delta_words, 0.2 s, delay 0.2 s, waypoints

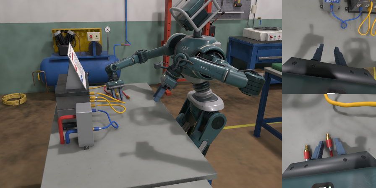R -143 648 1579, 25 86 -45, -87 0 -49, 37. L 75 447 1114, -51 86 1, 2 0 100, 36. Base. Camera 1517, 0 36 93, 100 -1 0

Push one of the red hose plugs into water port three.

R down 2 tipaway 0 L right 0 B500500500
